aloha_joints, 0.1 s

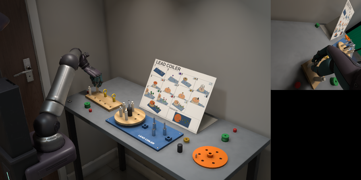R joints -32 57 28 49 -58 94 115, 587 341 871, 0 0 -100, 51 -86 0, 8, tips 15 35 124, 24 58 125, 6 59 126, -9 40 60, -20 39 54. Torso joints 543. Base. Camera -463 -1225 1733, 59 68 -44, 74 -68 -5
[-0.555, 0.991, 0.494, 0.858, -1.007, 1.640, 2.009, 0.09, 0.015, 0.035, 0.124, 0.024, 0.058, 0.125, 0.006, 0.059, 0.126, -0.009, 0.040, 0.060, -0.020, 0.039, 0.054, 0.543, 0.000, 0.000, 0.000]

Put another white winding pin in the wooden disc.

[-0.551, 0.961, 0.520, 0.803, -1.017, 1.717, 1.965, 0.00, 0.016, 0.045, 0.121, 0.023, 0.053, 0.123, 0.006, 0.054, 0.123, -0.009, 0.040, 0.058, -0.020, 0.039, 0.053, 0.544, 0.000, 0.000, 0.000]
